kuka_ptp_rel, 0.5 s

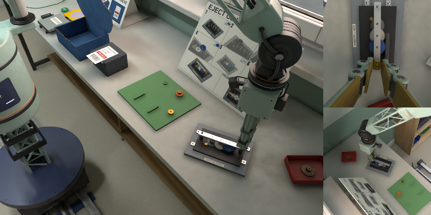R joints -33 59 75 0 46 -165, 824 516 92, 0 0 -100, -31 95 0, 21. Torso joints 159. Camera 1051 0 757, -53 44 -72, 64 77 0

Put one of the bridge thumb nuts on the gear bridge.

PTP_REL {A1 -0.04, A2 0.45, A3 0.03, A4 0.00, A5 -0.47, A6 0.04}
GRIP(14.5)
